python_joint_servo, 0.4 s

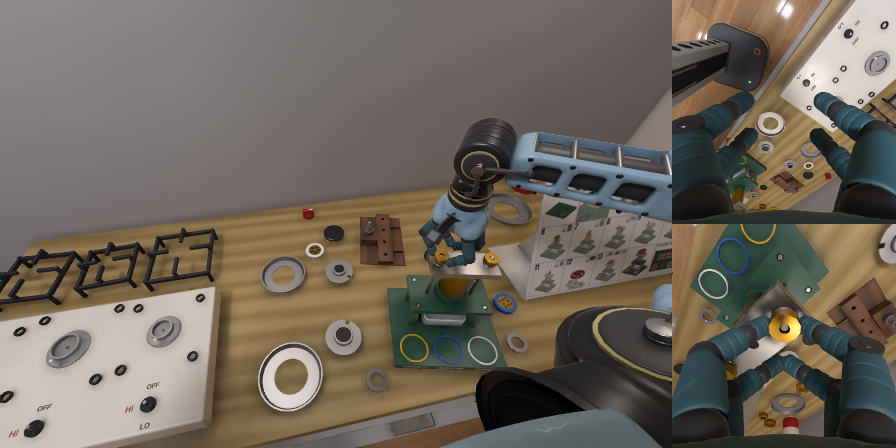R joints 63 101 -65 132 -92 87 -163, 331 -392 234, 2 -8 -100, 96 27 0, 18, tips 19 -16 130, 19 18 130, -19 4 126, -19 -6 126. L joints 116 70 -75 130 -57 113 87, 303 240 424, 0 0 -100, 94 33 0, 49, tips 19 33 131, 19 -33 131, -19 -33 131, -19 33 131. Torso joints 791. Base. Head -29 46. Camera 123 -40 668, 61 -33 -72, -48 -88 0
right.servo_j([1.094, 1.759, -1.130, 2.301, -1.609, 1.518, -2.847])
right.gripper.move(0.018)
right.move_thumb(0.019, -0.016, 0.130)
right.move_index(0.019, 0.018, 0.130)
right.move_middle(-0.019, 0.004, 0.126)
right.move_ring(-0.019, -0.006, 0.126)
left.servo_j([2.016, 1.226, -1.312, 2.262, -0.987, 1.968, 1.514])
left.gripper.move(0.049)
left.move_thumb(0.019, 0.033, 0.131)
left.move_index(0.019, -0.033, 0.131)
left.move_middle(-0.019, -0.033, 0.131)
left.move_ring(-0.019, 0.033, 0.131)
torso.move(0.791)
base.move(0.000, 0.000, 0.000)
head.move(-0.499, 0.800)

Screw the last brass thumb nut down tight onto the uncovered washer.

right.servo_j([1.072, 1.765, -1.110, 2.303, -1.570, 1.556, -2.137])
right.gripper.move(0.003)
right.move_thumb(0.019, 0.000, 0.122)
right.move_index(0.019, -0.010, 0.116)
right.move_middle(-0.019, -0.010, 0.117)
right.move_ring(-0.019, 0.009, 0.118)
left.gripper.move(0.050)
head.move(-0.497, 0.800)
